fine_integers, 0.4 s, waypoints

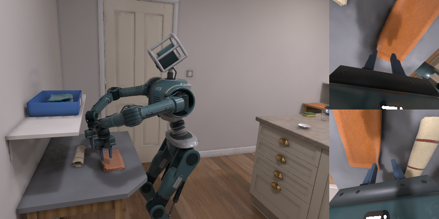R 481 -84 828, -10 3 -99, 96 28 -9, 40. L 432 86 829, -8 -6 -99, -96 -27 10, 38. Base. Camera 514 1330 1426, -32 -92 -24, -95 32 4
48089,-8432,82834,-18259,-24332,619,4004,43192,8602,82891,24292,-18304,-404,3801,0,0,0

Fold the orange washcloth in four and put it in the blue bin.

47947,-6679,83335,-14684,-26616,-71,4304,40345,6865,83277,26856,-14804,628,4101,-3,1,0
